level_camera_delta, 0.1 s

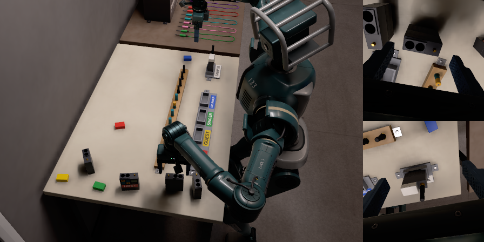R 90 939 1404, 0 100 0, 18 0 98, 110. L -16 1013 665, -1 100 0, -100 -1 7, 84. Base. Camera 1995, 1 75 66, 100 -1 0

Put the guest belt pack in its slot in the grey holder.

R500500500 L502538501
